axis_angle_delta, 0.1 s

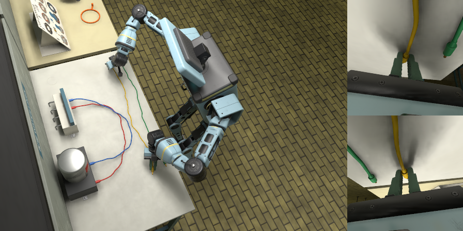R 436 -474 25, 16 -53 -83, 96 28 1, 13. L 441 299 24, 22 51 -83, -92 39 0, 13. Base. Camera 773 802 1725, -30 -40 -87, -91 40 13

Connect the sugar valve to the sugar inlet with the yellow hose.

right position: 0.5 2.2 2.5; rotation: -0.02 0.02 1.00 1.7; gripper: 0.0
left position: 0.5 -1.8 2.5; rotation: 0.02 0.01 -1.00 1.5; gripper: 0.0
base: 0.0 0.0 0.0
